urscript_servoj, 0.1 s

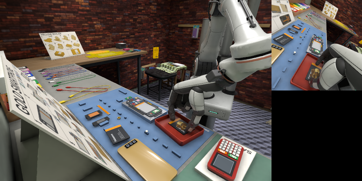R joints -19 20 96 -65 107 111, 570 37 28, 13 -6 -99, -42 -91 0, 33, tips 21 29 177, 21 104 178, 9 62 102, -14 58 90, -30 55 83. Torso joints 369. Base. Camera 1014 154 344, -75 -52 -41, -57 82 -1
servoj([-0.3403, 0.3462, 1.6726, -1.1269, 1.8594, 1.9341])
rq_move(193)
set_thumb([0.021, 0.029, 0.177])
set_index([0.021, 0.104, 0.178])
set_middle([0.009, 0.062, 0.102])
set_ring([-0.014, 0.058, 0.090])
set_little([-0.030, 0.055, 0.083])
set_torso([0.369])
set_base([0.000, 0.000, 0.0000])

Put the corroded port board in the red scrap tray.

servoj([-0.3402, 0.3408, 1.6669, -1.1335, 1.8730, 1.9216])
rq_move(191)
set_thumb([0.021, 0.028, 0.177])
set_middle([0.009, 0.062, 0.105])
set_ring([-0.014, 0.058, 0.092])
set_little([-0.030, 0.055, 0.085])
